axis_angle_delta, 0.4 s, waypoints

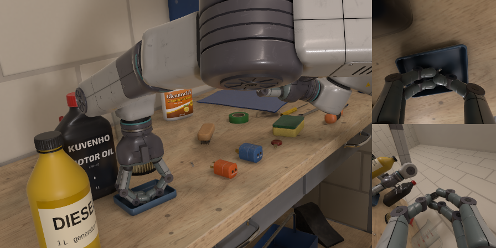R 581 86 1118, 47 78 42, 22 -56 80, 0, tips 0 -11 145, 12 12 146, -12 -6 141. L 640 384 903, 0 0 -100, -42 -91 0, 0, tips 0 7 129, 12 -5 130, -12 -4 129. Camera 65 831 1298, 67 -68 -31, -73 -68 -9

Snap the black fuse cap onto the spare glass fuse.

right rotation: 0.93 -0.35 -0.11 0.2; thumb: 0.0 1.8 -0.9; index: 0.0 -2.6 -1.4; middle: 0.0 -0.5 -0.3
left position: -0.1 -0.2 4.1; rotation: 0.14 0.93 -0.34 0.1; gripper: 0.1; thumb: 0.0 -0.1 -0.1; index: 0.0 0.2 -0.1; middle: 0.0 0.0 0.0
